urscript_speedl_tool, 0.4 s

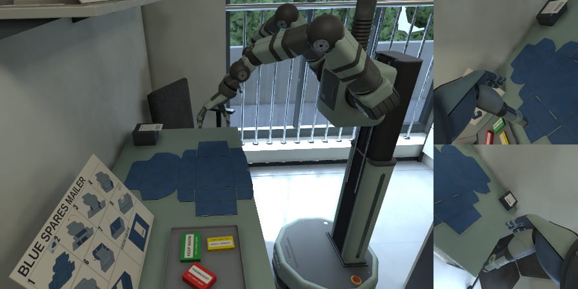R 60 449 1355, 4 100 0, -100 5 -5, 81, tips 13 -10 103, 18 89 104, 3 90 105, -11 90 102. L -18 416 921, 5 100 0, 100 -5 4, 81, tips 13 10 103, 18 -89 104, 3 -89 105, -11 -90 102. Base. Camera 693, -1 48 88, 100 2 0

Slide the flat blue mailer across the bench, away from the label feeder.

speedl(in_tool([0.120, 0.135, 0.153, 0.05, 0.00, 0.02]), a=5) # right
rq_move(0) # right
set_thumb([0.000, 0.000, 0.000]) # right
set_index([0.000, 0.000, 0.000]) # right
set_middle([0.000, 0.000, 0.000]) # right
set_ring([0.000, 0.000, 0.000]) # right
speedl(in_tool([-0.119, -0.029, 0.195, -0.07, 0.00, 0.00]), a=5) # left
rq_move(0) # left
set_thumb([0.000, 0.000, 0.000]) # left
set_index([0.000, 0.000, 0.000]) # left
set_middle([0.000, 0.000, 0.000]) # left
set_ring([0.000, 0.000, 0.000]) # left
set_base([0.000, 0.000, 0.000])
